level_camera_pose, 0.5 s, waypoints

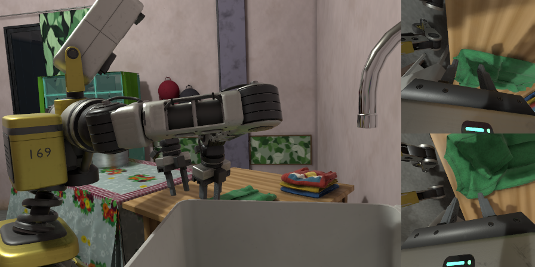R 14 318 946, -8 97 23, 75 -9 65, 44. L -85 318 1063, 16 98 -12, 76 -5 65, 45. Base. Camera 400, -1 12 99, 100 5 0
R503579486492597523575491565044 L479580516516598488576495565045 B500500500

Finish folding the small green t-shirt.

R502593486490597520575494565044 L478593513515598490576495565045
